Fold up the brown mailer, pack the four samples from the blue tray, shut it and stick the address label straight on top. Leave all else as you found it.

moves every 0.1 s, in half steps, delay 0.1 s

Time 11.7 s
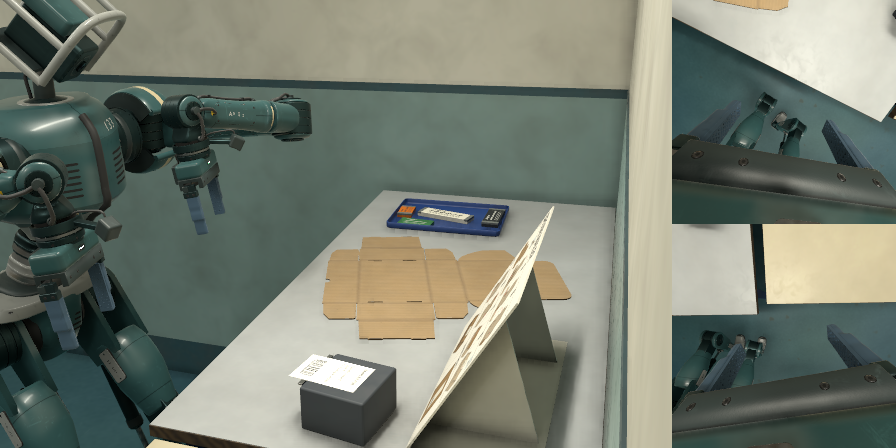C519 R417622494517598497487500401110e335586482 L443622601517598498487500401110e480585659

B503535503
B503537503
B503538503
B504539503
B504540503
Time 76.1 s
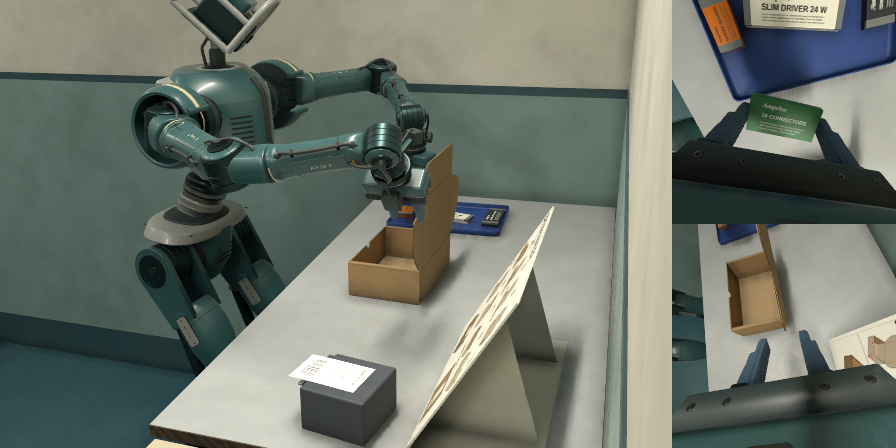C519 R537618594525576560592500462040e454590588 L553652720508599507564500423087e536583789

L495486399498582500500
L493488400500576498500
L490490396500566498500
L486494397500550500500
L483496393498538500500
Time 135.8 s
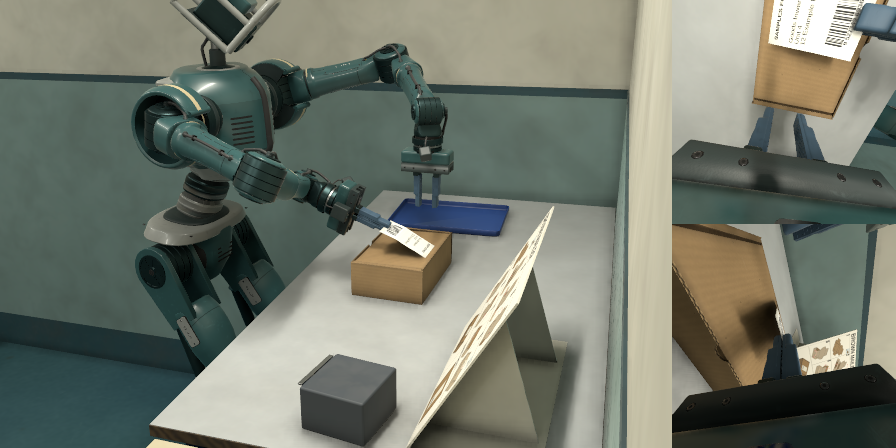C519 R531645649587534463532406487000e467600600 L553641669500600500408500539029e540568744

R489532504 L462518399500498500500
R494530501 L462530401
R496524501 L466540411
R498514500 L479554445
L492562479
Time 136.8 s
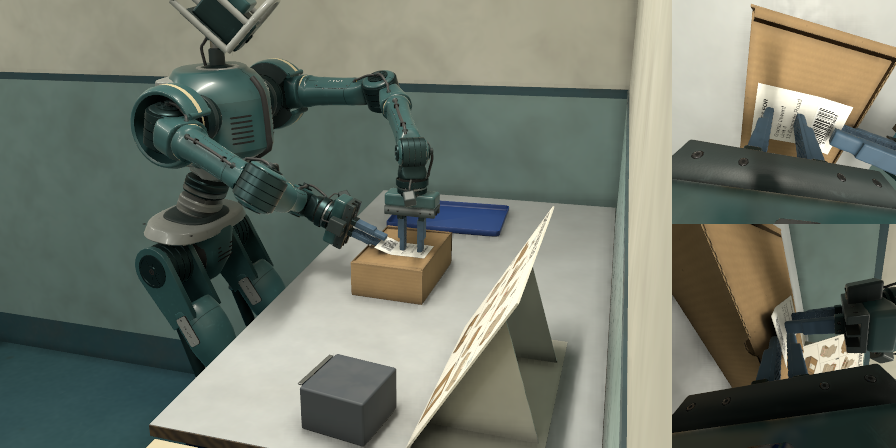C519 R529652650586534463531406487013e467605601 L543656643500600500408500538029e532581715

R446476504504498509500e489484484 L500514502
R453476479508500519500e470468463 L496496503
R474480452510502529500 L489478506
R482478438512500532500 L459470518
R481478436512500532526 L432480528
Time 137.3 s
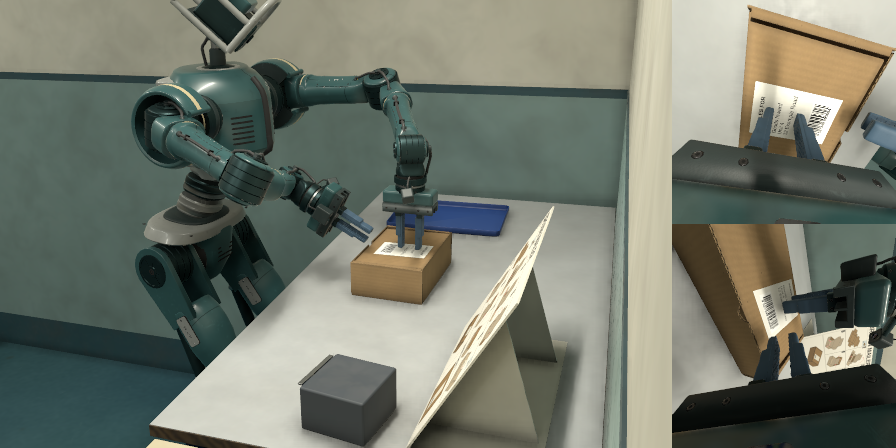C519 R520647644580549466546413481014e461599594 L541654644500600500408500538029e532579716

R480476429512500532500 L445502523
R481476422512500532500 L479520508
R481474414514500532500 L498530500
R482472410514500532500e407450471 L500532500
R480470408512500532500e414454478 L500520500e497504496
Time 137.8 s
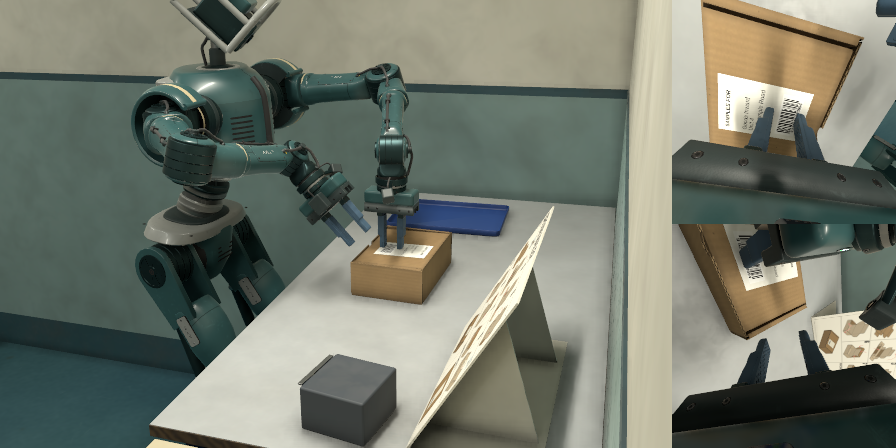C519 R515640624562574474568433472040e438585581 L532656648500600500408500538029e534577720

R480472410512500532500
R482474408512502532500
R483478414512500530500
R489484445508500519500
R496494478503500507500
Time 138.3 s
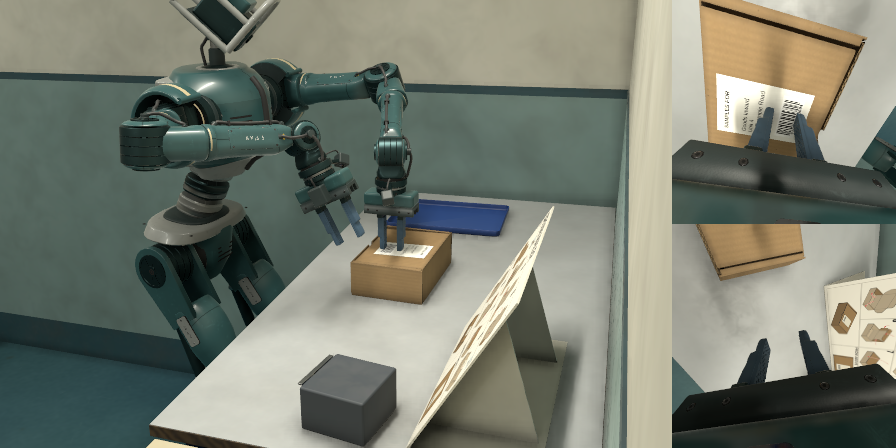C519 R509633602540590483583456465040e421577577 L532657648501600500408501538028e534577719

R500502498
hold
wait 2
R502504498
hold
hold
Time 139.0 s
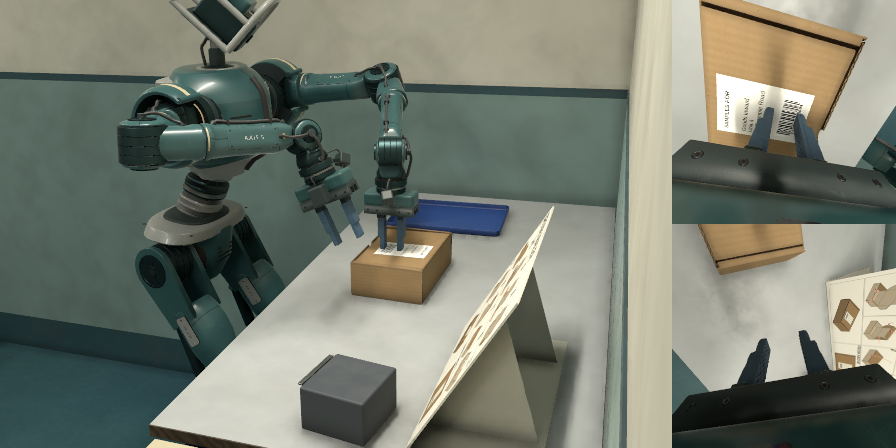C519 R509633601539591484584458465040e420577577 L532657648501600500408501538028e534577719

hold
L501472504
L502436510500500502512
L510422529
L512440553e515456558
L521458577e519460578
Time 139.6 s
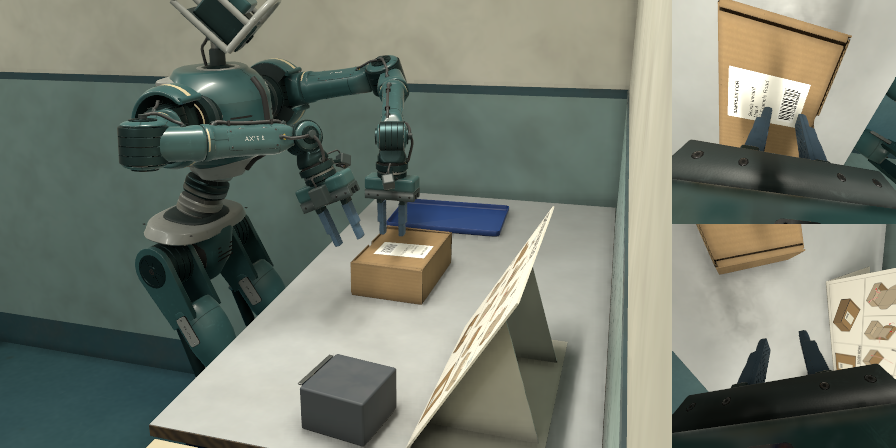C519 R509633600539591484584458465040e420577577 L533647650501600500408501538037e535571723

L525472589e520470590
L527478597e518482594
L527478599e513482597
L525478597e505482599
R500502500 L525478597
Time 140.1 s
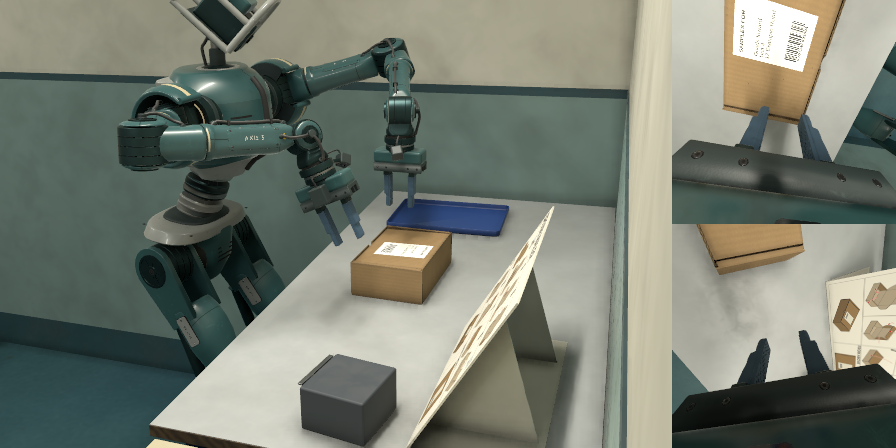C519 R509633601539591484584458465040e420577577 L539639673500600499408500538040e540564746

L527478597
L527478597
L527478599e482496595
L526478591
L515486558
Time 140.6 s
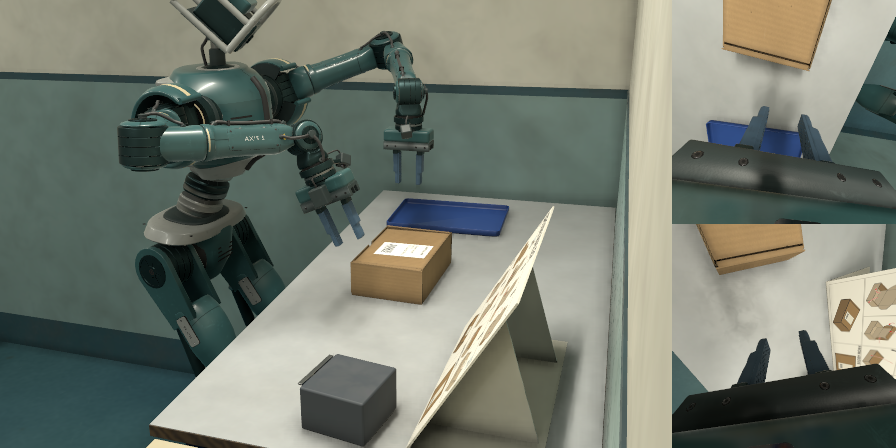C519 R509633601539591484584458465040e420577577 L546633698500600499408500538040e538562772

hold
hold
hold
hold
hold
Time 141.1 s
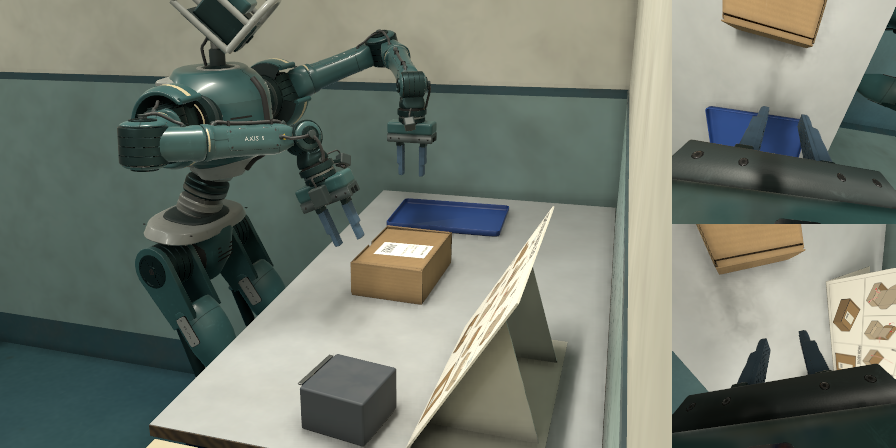C519 R509633600539591484584458465040e420577577 L548631705500600500408500538040e536563779

hold
hold
hold
hold
hold
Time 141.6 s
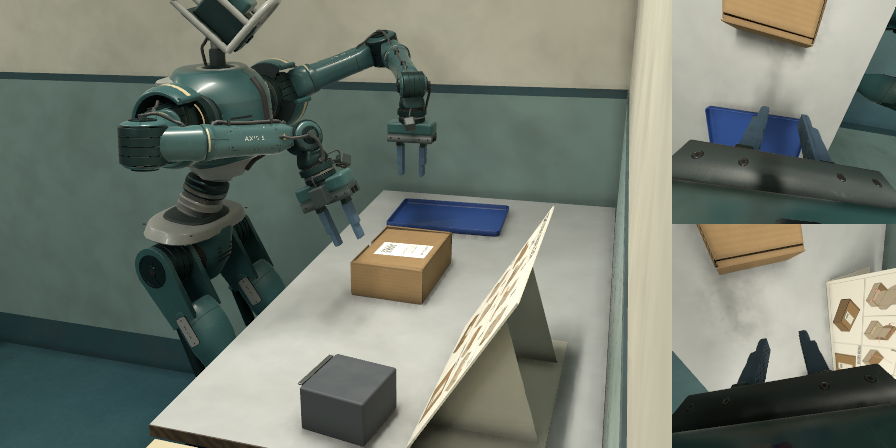C519 R509633601539591484584458465040e420577577 L548631705500600500408500538040e536563779

hold
hold
hold
hold
hold
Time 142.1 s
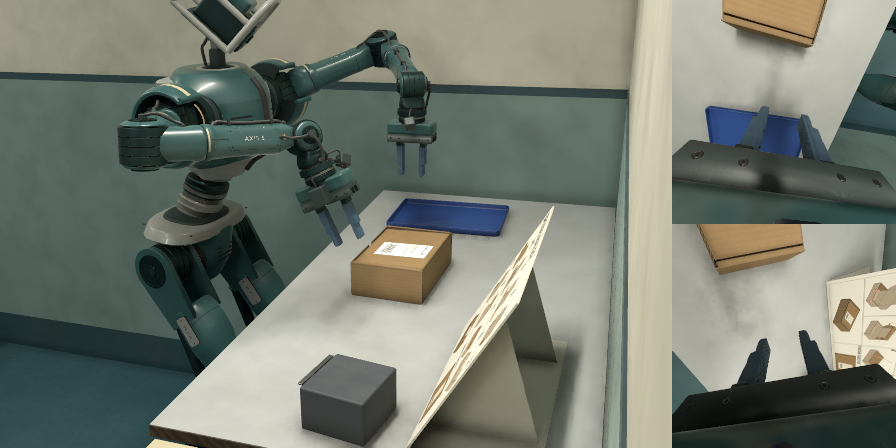C519 R509633601539591484584458465040e420577577 L548631705500600500408500538040e536563779

done
